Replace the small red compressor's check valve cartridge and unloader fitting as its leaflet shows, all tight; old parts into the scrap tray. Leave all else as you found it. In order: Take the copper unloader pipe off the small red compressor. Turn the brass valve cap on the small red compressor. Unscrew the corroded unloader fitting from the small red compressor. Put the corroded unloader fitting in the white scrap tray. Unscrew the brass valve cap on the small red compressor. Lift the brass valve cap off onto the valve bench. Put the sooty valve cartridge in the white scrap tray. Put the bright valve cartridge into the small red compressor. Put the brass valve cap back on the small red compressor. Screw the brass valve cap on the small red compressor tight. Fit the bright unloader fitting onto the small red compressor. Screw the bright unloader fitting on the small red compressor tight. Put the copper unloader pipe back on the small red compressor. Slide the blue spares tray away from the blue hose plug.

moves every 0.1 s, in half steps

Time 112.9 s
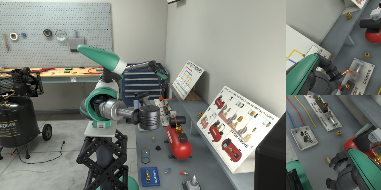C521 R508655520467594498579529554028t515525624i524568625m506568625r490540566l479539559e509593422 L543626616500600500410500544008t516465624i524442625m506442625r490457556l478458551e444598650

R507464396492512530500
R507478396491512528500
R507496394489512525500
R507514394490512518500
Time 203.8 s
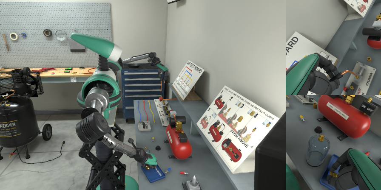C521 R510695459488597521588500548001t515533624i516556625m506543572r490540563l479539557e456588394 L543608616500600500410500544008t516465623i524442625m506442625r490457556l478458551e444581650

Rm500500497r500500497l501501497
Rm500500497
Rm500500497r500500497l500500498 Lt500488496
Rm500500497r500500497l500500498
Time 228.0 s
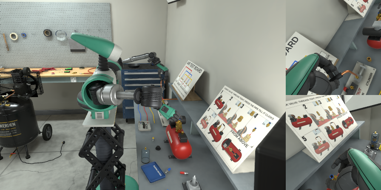C521 R561634505568564537548500412015t515526624i515568625m506543574r490541566l478539559e513573434 L543608616500600500410500544008t515465624i524442625m506442625r490457556l478458551e444581650

R500494500500500504500
hold
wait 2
Rt500499501i500502501m500500501
Rt500491502i501511502m499501512
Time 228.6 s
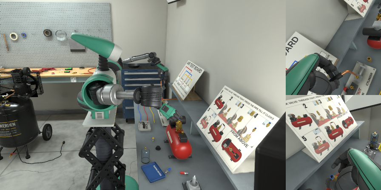C521 R561634505567564537548500412017t515525625i515570626m506543575r490541566l478539559e512573434 L543608616500600500410500544008t515465624i524442625m506442625r490457556l478458551e444581650

Rt500478502i503523502m499511532
Rt500469499i506530499m498539546
Rt500471497i505525497m500559537
Ri505514497m501545518
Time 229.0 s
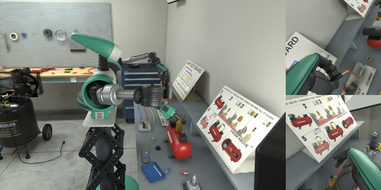C521 R561634505567564537548500412089t515492624i521602625m505589625r490541566l478539559e512573434 L543608616500600500410500544008t515465624i524442625m506442625r490457556l478458551e444581650

Rm502527502
Rm501511499
hold
hold
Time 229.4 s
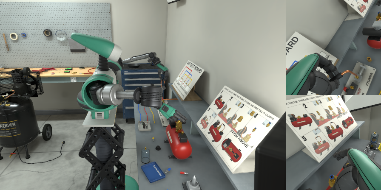C521 R561634505567564537548500412096t515488623i523605624m506606625r490541566l478539559e512573434 L543608616500600500410500544008t515465624i524442625m506442625r490457556l478458551e444581650

hold
R500500500497492503500t500505501i500497501m500498500
R503500501494482505500t500512501i500491501m500493500 Lt502488496
R505498498486466508500t500516501i500486501m500487500
R505498498482452513500t500514500i500488500m500487500
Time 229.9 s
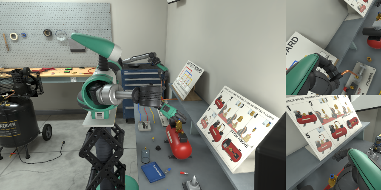C521 R561634506560568541558498419084t515499624i523596626m506599625r490541566l478539559e510571430 L543608616500600500410500544008t516465624i524442625m506442625r490457556l478458551e444581650

R508498499477442517500t500513500i500490499m500488500
R509498500475436518500t500513500i500489500m500488500
R511498500474434516500t500514500i500488500m500488500
R512498501474434516500t500512500i500488500m500488500e465482466
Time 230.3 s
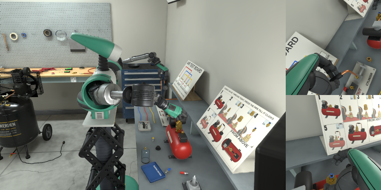C521 R562635506532582548587495451052t515515624i523581625m506583625r490541566l478539559e502566420 L543608616500600500410500544008t516465624i524442625m506442625r490457556l478458551e444581650

R510498502472434515500t500510500i500488500m500488500e475496474
R508500503473434512500t500508500i500489500m500488500e484498483
R508498503474434505500t500501500i500495500m500495500e491502491
R506498504473434499500t500502500i500496500m500495500e497498499
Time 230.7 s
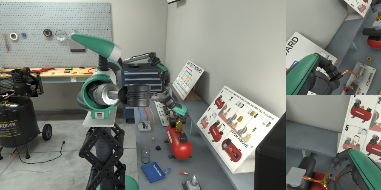C521 R563635506504592539600497495029t515525624i523568625m506570625r490541566l478539559e498565417 L543608616500600500410500544008t516465624i524442625m506442625r490457556l478458551e444581650

R504500505473434493500m500499500
R502502504471434489500t500506499i500496499m500497499r500500499l501500499e504498505
R500500504473434488500t500501500i500499500m500499500r500500501l501500500
R500502504473434488500t500505499i500498499m500497499r500500499
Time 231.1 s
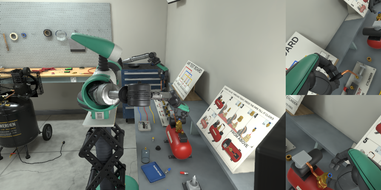C521 R563636506496598520591495540023t515528624i523565625m506567625r490540565l479539559e499564418 L543608616500600500410500544008t516465624i524442625m506442625r490457556l478458551e444581650

R499504503475436489500t500499501i500502501m500500501r500500501l500500501
R499504503476442491500
R499502503483456492500
R499500503489470494500t500499500
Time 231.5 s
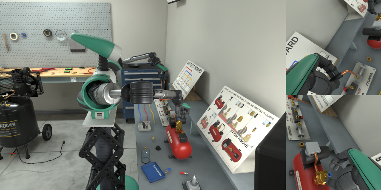C521 R563636506498600503569499573025t515527625i523567626m506567626r490540566l479539560e502563421 L543608616500600500410500544008t516465624i524442625m506442625r490457556l478458551e444581650

R500498500494484496500
hold
hold
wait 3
R499502498
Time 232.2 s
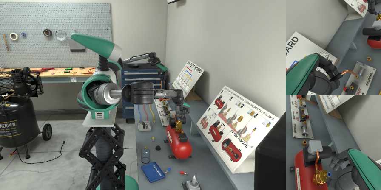C521 R563636506500600500563500577025t515527625i523567626m506567626r490540566l479539560e502564421 L543608616500600500410500544008t516465624i524442625m506442625r490457556l478458551e444581650

hold
hold
hold
R500504500
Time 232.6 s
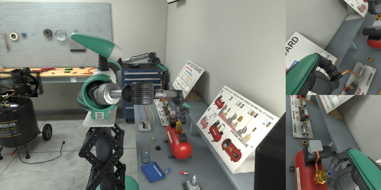C521 R563637506500600500564500577025t515527625i523567626m506567626r490540566l479539560e502564421 L543608616500600500410500544008t516465624i524442625m506442625r490457556l478458551e444581650

R500512500
R501520502 Lt500488496
R501524502
R500522500
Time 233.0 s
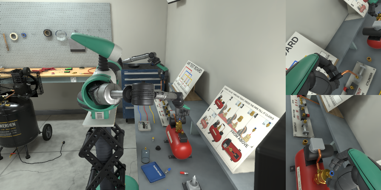C521 R563641506500600500563500577025t515527625i523567626m506567626r490540566l479539560e503565422 L543608616500600500410500544008t515465624i524442625m506442625r490457556l478458551e444581650

R500516500
R500508500
hold
hold
Rt500503500i500495500m500497500
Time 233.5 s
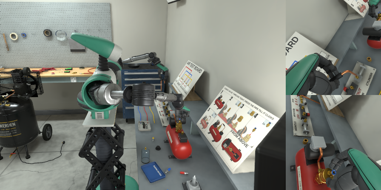C521 R563643506500600500564500577025t515527625i523567626m506567626r490540566l479539560e503566422 L543608616500600500410500544008t515465624i524442625m506442625r490457556l478458551e444581650

Rt500506500i500493500m500494500
Ri500493500
Rt500505500i500493500m500494500
Rt500500499i500493500m500494500
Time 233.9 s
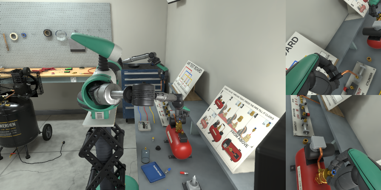C521 R563642506500600500564500577014t515531625i523559626m506561626r490540566l479539560e503566422 L543608616500600500410500544008t515465624i524442625m506442625r490457556l478458551e444581650

Ri500493499m500494499
Rt500499500i500498499
Rt500508498i499495498m500498498r500500499l500500499
Rt501514497i499494498m500497498r500500497l500500497
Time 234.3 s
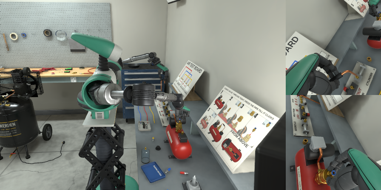C521 R563643507500600500564500577011t515531624i524556626m506557625r490540566l479539559e503566422 L543608616500600500410500544008t515465624i524442625m506442625r490457556l478458551e444581650

Rt502518495i498492497m500495497l501500497
Rr500500497
Ri498491496m499493497r500500497l501501498
Rt501514496i498491497l501500498
Rr500500497l500500498
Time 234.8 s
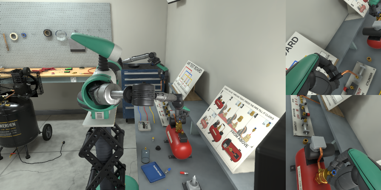C521 R563643506500600500564500577009t515533624i524556626m506557625r490540561l479540555e503566422 L543608616500600500410500544008t515465624i524442625m506442625r490457556l478458551e444581650

Rt501515495r500500497l500500498
hold
R500498500500516500500r500501497l500501498e500500500
R500500500498542501500e499512494
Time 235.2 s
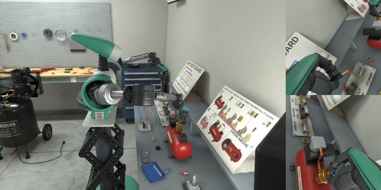C521 R563643506500600500566500575009t515533624i524556626m506557625r490540558l479540553e503566422 L543608616500600500410500544008t515465624i524442625m506442625r490457556l478458551e444581650

R499500498498564501500e505530498
R499500498500576500500r499501499l500501499
R499500498500590500500
R500500500497606499500
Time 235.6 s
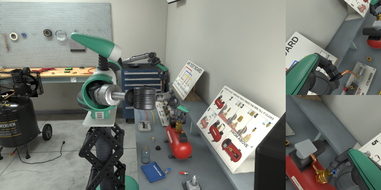C521 R563643506499600500594501533009t515533624i524556626m505558625r490542557l478541552e505570423 L543608616500600500410500544008t515465624i524442625m506442625r490457556l478458551e444581650

R500500500497618499500r500501499
R500498500497626499500
R500498500498628501500
R500498500498628501500e541514604
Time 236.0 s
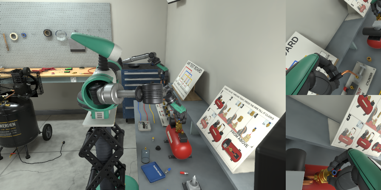C521 R563643506500600501587500451009t514533624i524555626m505558625r490542556l478542551e515571440 L543608616500600500410500544008t515465624i524442625m506442625r490457556l478458551e444581650

R500498500498628501500e535514605
R498500501496630502500e521492609 Le498502501
R498498501498630501500e516498598
R498496501498628501500
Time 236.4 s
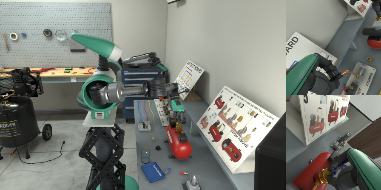C521 R563643506501600500516500401009t514533624i524555626m505558625r490542556l478542551e519571461 L543608616500600500410500544008t515465624i524442625m506442625r490457556l478458551e444581650

R498498501501628502500e507532563
R498498501501628502500e503524556
R499498503500628500500
R499498503499628498500e501524517
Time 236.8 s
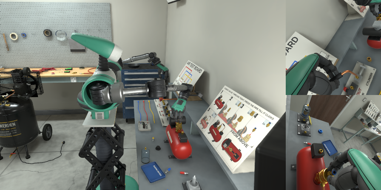C521 R563643506500600500433500426009t514533624i524556626m505558625r490542556l478542551e520578472 L543608616500600500410500544008t515465624i524442625m506442625r490457556l478458551e444581650

R499498503500628500500t504514496l500500499
R501498502500626500500
R500498500500626500500
R500498500500624500500t502512497m500494498r500501500
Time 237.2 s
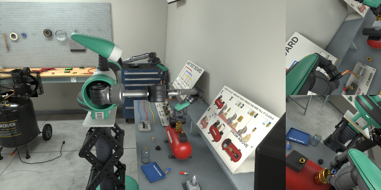C521 R563643506500600500400500505009t516534624i524557626m505558625r490542556l478542551e520581465 L543608616500600500410500544008t515465624i524442625m506442625r490457556l478458551e444581650

R500498500500588500500t500505499i499496499m500497499
Rt499500500i500501500m500501500r500499500
Rt500499500m500501500r500499500
R501498502502494499500t501498500i500502500m500502500
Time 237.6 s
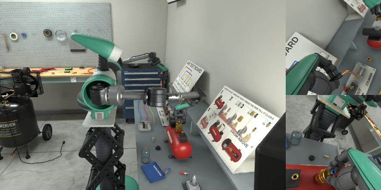C521 R563642506500600500409500542012t515532625i524558627m505560626r490542556l478542550e520581455 L543608616500600500410500544008t515465624i524442625m506442625r490457556l478458551e444581650

R501500502502458499500t501498500i500502500m500502500
R500500500502412499500t500496499i499504499m500504499l500500501
R498500501500380500500t500495500i500509499m500505500r500499502
R498500501497372499500t500498500i499508499r500499506l501498505
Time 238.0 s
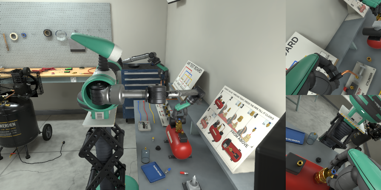C521 R563642507500600501400500494020t515528624i524563626m505563625r490542556l478542551e521582467 L543608616500600500410500544008t515465624i524442625m506442625r490457556l478458551e444581650

R498500501497370499500t500499500i500504500m501503500r500499505l501499503
R499498498500370500500l501498506e497462517
R499496498500370500500i500498500r500500502
R500498496497372499500r500500502l500499504
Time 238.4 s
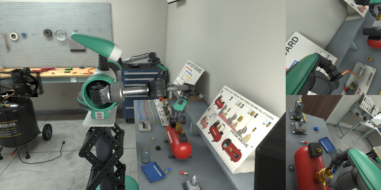C521 R563642507500600502442501418024t515527624i524567626m506566625r490541562l479539557e520575471 L543608616500600500410500544008t515465624i524442625m506442625r490457556l478458551e444581650

R499502498497372499500r500500502
R501500497500372500500r500500502
R499500498500372500500r500500502
R499498498500374500500r500500502l501500501
